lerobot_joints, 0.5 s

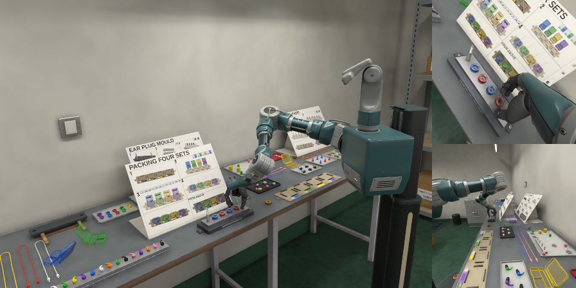R joints 104 37 -118 117 54 -82 118, 533 -111 53, 5 0 -100, 86 -51 4, 37, tips 15 21 125, 23 72 126, 6 72 126, -10 40 67, -21 40 59. Torso joints 605. Base. Camera 640 1098 668, -3 -96 -27, -100 4 -5
{"j1.pos": 104.1, "j2.pos": 36.6, "j3.pos": -117.8, "j4.pos": 116.8, "j5.pos": 53.6, "j6.pos": -82.4, "j7.pos": 118.3, "grip.pos": 38, "thumb_x.pos": 14.6, "thumb_y.pos": 20.7, "thumb_z.pos": 124.8, "index_x.pos": 23.4, "index_y.pos": 72.5, "index_z.pos": 125.6, "middle_x.pos": 5.8, "middle_y.pos": 72.3, "middle_z.pos": 125.6, "ring_x.pos": -9.7, "ring_y.pos": 40.0, "ring_z.pos": 66.6, "little_x.pos": -21.1, "little_y.pos": 39.6, "little_z.pos": 58.7, "t1.pos": 604.5, "forward.pos": 0.0, "left.pos": 0.0, "turn_left.pos": 0.0}

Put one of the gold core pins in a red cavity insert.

{"j1.pos": 110.8, "j2.pos": 38.1, "j3.pos": -114.3, "j4.pos": 118.2, "j5.pos": 61.3, "j6.pos": -85.2, "j7.pos": 113.8, "grip.pos": 38, "thumb_x.pos": 14.7, "thumb_y.pos": 20.7, "thumb_z.pos": 124.8, "index_x.pos": 23.4, "index_y.pos": 72.5, "index_z.pos": 125.6, "middle_x.pos": 5.7, "middle_y.pos": 72.4, "middle_z.pos": 125.5, "ring_x.pos": -9.8, "ring_y.pos": 40.8, "ring_z.pos": 67.2, "little_x.pos": -21.1, "little_y.pos": 38.6, "little_z.pos": 59.7, "t1.pos": 605.4, "forward.pos": 0.1, "left.pos": 0.0, "turn_left.pos": 0.0}
